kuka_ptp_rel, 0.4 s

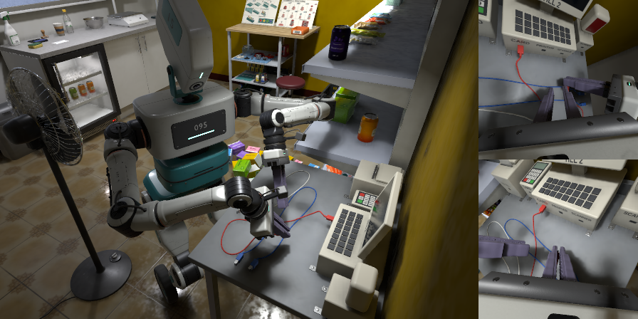R joints 76 18 -63 81 -93 77 10, 535 52 66, 7 57 -82, 75 -57 -33, 7. L joints 92 44 -77 127 -111 83 119, 475 93 110, 54 -23 -81, 44 -75 50, 23. Torso joints 245. Base. Camera 973 -397 745, -69 46 -56, 56 83 -2

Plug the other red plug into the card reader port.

R: PTP_REL {A1 -1.23, A2 -2.09, A3 4.06, A4 -11.10, A5 12.54, A6 6.96, A7 -3.76}
R: GRIP(0.0)
L: PTP_REL {A1 -1.44, A2 -11.34, A3 -3.54, A4 5.89, A5 -15.61, A6 9.60, A7 27.47}
